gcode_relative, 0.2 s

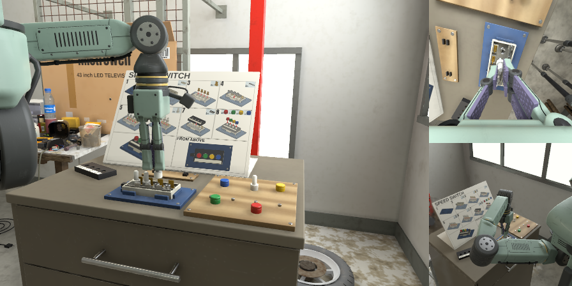R 578 39 69, 0 0 -100, -93 -37 0, 9. Base. Camera 81 -338 246, 88 42 -22, 44 -90 1

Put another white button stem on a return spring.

G91 G1 X-0.8 Y3.3 Z-5.0 A0.0 B0.0 C0.0 S8.3
